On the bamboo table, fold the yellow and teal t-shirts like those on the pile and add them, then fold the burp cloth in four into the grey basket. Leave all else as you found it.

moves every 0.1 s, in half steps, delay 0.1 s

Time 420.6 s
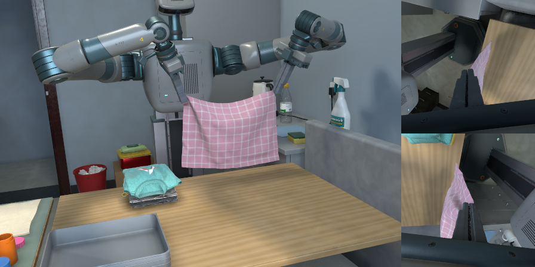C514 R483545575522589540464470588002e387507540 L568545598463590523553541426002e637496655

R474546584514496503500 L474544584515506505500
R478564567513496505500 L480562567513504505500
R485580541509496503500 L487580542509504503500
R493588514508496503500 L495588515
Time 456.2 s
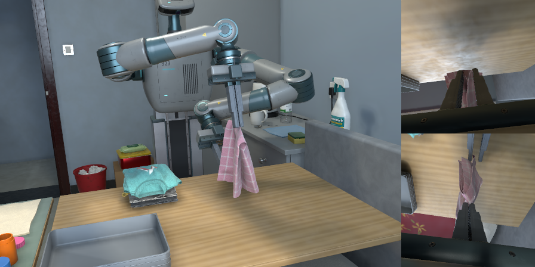C514 R525557508508597475596499529002e436506538 L520598527528561426594500535022e583537578

hold
hold
hold
hold
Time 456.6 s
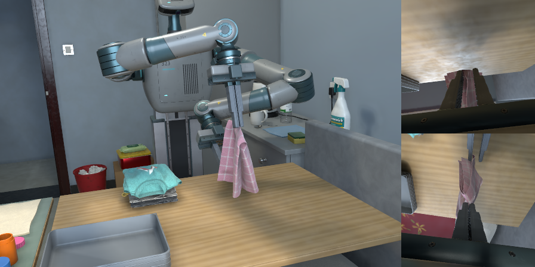C514 R525557508508597475596499529002e436506538 L520598527528561426594500535022e584537578

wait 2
L495494507
L493492514
L489486524
L489482532
L487478538e491498495
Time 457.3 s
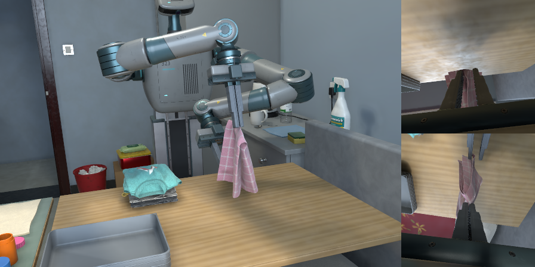C514 R525557508508597475596499529002e436506538 L520598528528561426594500535022e583537578

L488476540e496494494
L490474539e496492494
L495474537e497494497
L497476533e497494497
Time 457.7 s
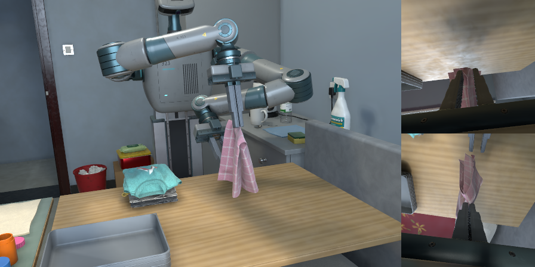C514 R525557508508597475596499529002e436506538 L518594534528561426594500535022e582536577

L498480525
L498486516
hold
hold
